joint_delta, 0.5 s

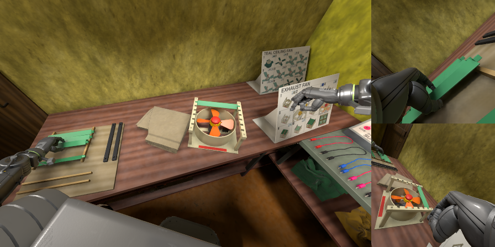R joints 95 63 -94 79 135 -56 -49, 580 -283 1083, 6 30 -95, 58 77 27, 0, tips 18 37 68, 15 40 104, 5 36 63, -8 34 56, -18 32 50. L joints 134 125 -145 72 -43 14 109, 319 714 842, 40 18 -90, -82 -37 -44, 12, tips 13 -22 104, 13 -56 105, 6 -37 54, -8 -33 50, -18 -33 45. Torso joints 746. Base. Head 14 49. Camera 128 20 1414, 64 16 -75, 24 -97 0

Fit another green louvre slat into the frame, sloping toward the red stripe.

R500499500499500500499500t500500501i500500501m500500500r500500500l500500500 L229420610697550344610488t501492498i501508498m500499500r500500500l500499499 B500500500
